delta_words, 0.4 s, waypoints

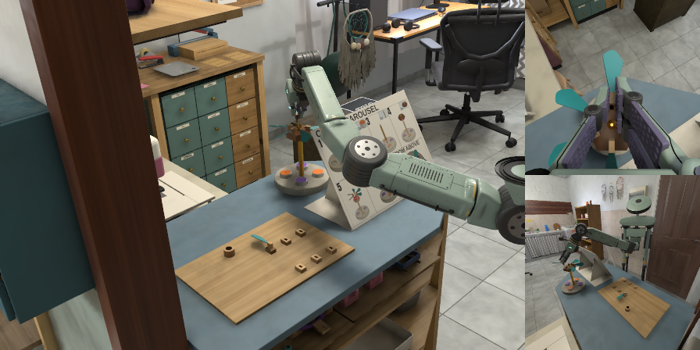R 59 643 1647, -12 78 62, 98 0 18, 7. Base. Camera 883, -3 46 89, 100 7 0

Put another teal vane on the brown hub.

R down 11 near 6 tipnear 1 ccw 1 tipright 1 close 7 B500500500
